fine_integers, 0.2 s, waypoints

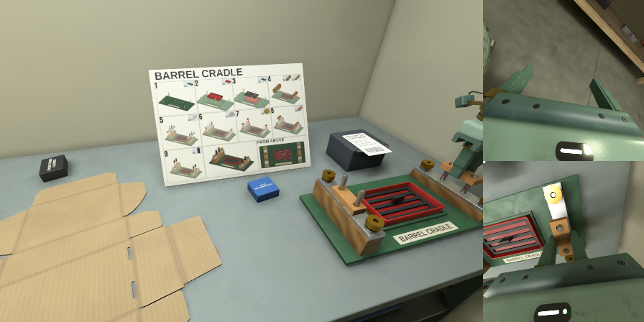R 486 -609 938, 0 -1 -100, 0 -100 1, 27. L -113 357 383, -86 -8 -51, -27 91 31, 110. Base. Head -14 34. Camera 222 -22 1238, 80 -20 -56, -25 -97 0
48554,-60894,93844,31349,-30,-26,2682,-11276,35710,38335,4809,-20537,-1647,11000,0,0,0,-2483,5992

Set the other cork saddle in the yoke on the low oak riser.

48495,-60882,93192,31358,-43,-34,0,-11263,35721,38329,4807,-20533,-1646,11000,-2,-5,1,-2481,5992
